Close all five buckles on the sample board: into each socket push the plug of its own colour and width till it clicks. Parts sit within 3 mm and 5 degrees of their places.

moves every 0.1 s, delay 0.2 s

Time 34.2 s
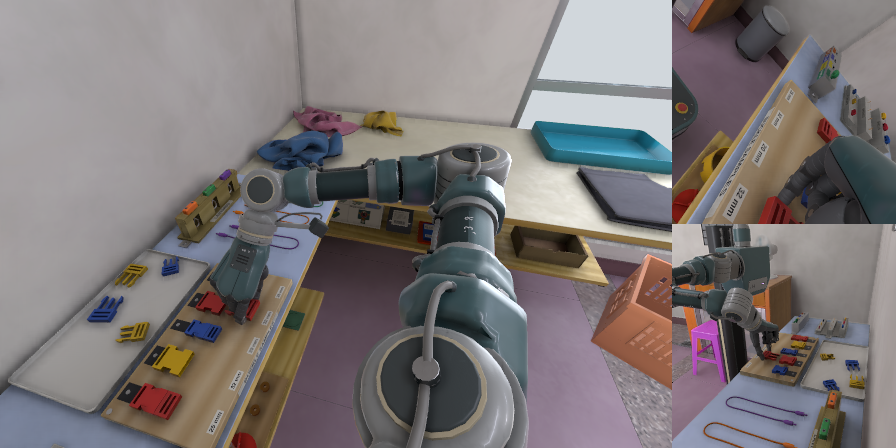C541 R460621328483599503473498404024t515518624i515569625m507545563r490543556l478541551e550561343

R494504498502502502500
R491502500
R488500501
R485500503
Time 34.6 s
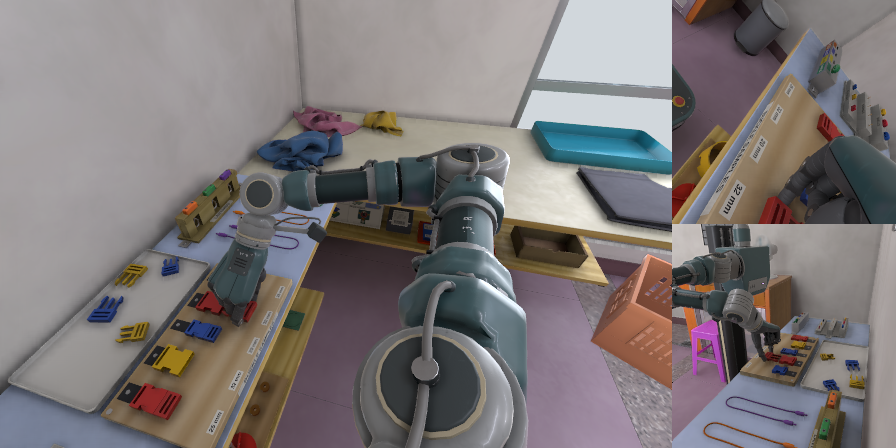C541 R458622328481598505472499404024t515518624i515569625m507545564r490542557l478541552e550561343

R484500503
R484500504
R488499502
R494499500
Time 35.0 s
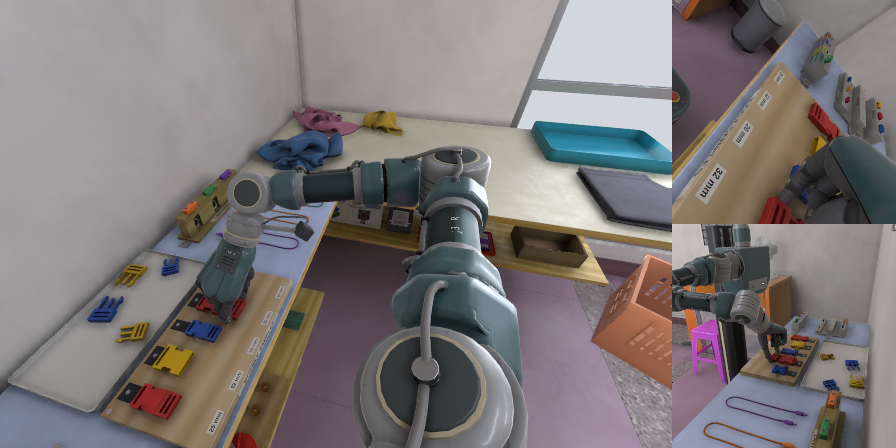C541 R452623329481598505472499404024t515519624i515569625m507545564r490542557l478541552e545563345

hold
R500499499501500501500t499508499i501492498
Rt499510499i501490498
Rt499512498i502489497m500500499r500501499l501500499
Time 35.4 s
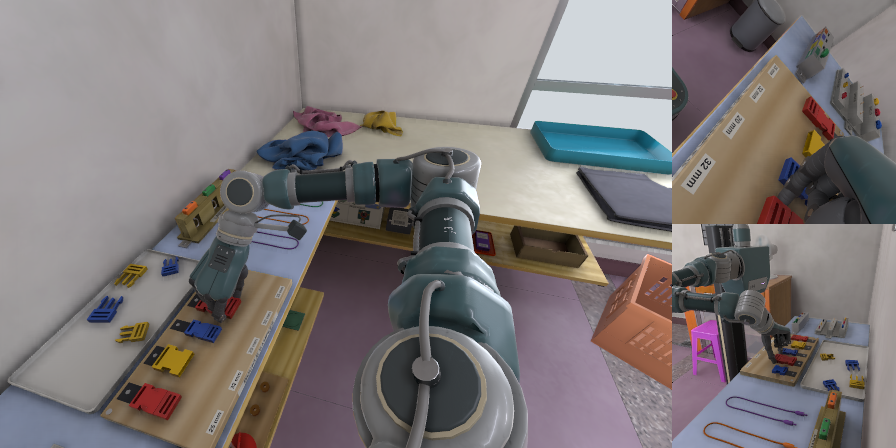C541 R449623330481598505472500404024t515518624i515569625m507545564r490542557l478541552e542564346

Rt499509499i501491498l500500499
R498499500t500503500i501497500m500500499r500500499l500501500
R498498500t500499500i500501500m500500501r500499501l500500501
R498498500t500498500i500502500m500500501r500499501
R499497499t499498500i499502500
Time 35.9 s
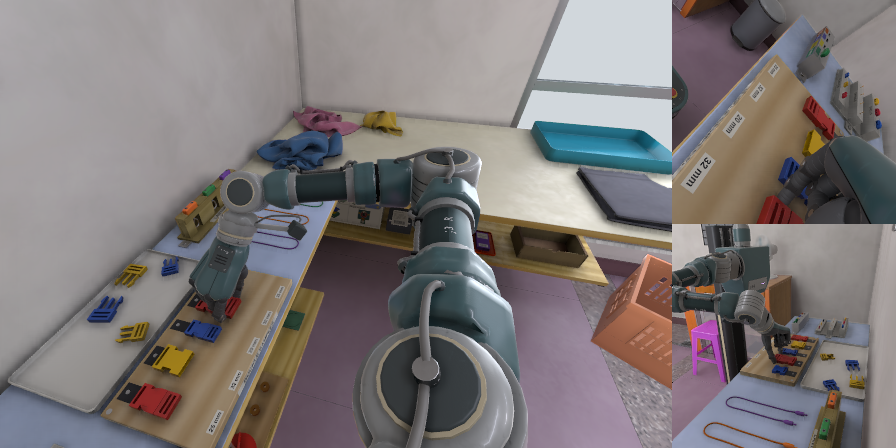C540 R449623330481598506472500404024t516518625i515570625m507545563r490543556l478542551e542564346

R501492499t500497500i500502500
R504487500t500497500i500503500
R515488505501500499500t500499500i500505500m500499504r500500502l500500502
R525494510502501499500t500501500m500500506r500500504l501498505
